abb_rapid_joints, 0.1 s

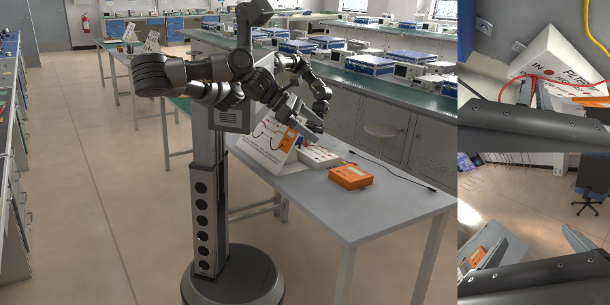R joints 42 115 -19 144 -47 -6 -40, 413 -449 458, 82 8 -57, 5 -100 -6, 110. L joints 62 80 -101 110 -47 25 10, 278 378 65, -19 -65 -74, 96 -27 0, 11. Torso joints 815. Base. Camera 527 -1457 838, -32 85 -42, 94 35 -1
T_ROB_R: MoveAbsJ [42.1,115.1,-18.9,143.8,-47.3,-5.9,-40.4], vmax, fine, tool0;
T_ROB_R: g_MoveTo 110.0;
T_ROB_L: MoveAbsJ [62.2,80.0,-101.4,110.3,-47.3,25.1,10.1], vmax, fine, tool0;
T_ROB_L: g_MoveTo 11.2;
Set_torso [814.8];
Set_base [0.0,0.0,0.0];

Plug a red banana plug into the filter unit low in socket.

T_ROB_R: MoveAbsJ [42.3,115.1,-19.1,143.8,-47.2,-6.0,-40.5], vmax, fine, tool0;
T_ROB_L: MoveAbsJ [62.3,80.1,-101.4,110.4,-47.4,25.2,10.1], vmax, fine, tool0;
T_ROB_L: g_MoveTo 21.2;
